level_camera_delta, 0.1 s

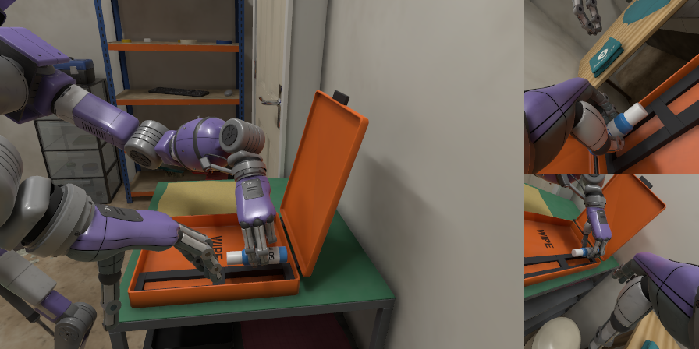R -114 286 301, 17 98 2, 78 -15 60, 96, tips 15 -12 123, 21 106 124, 4 106 125, -13 107 122. L 0 376 491, 19 98 -10, -12 13 98, 24, tips 16 -24 124, 24 -64 126, 6 -64 125, -10 -43 56. Base. Camera 448, 1 40 91, 100 -2 0

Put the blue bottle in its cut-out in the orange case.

R500500500r500500500 L500513498500501500486t502481495i499511497m500508497r500500500 B500500500
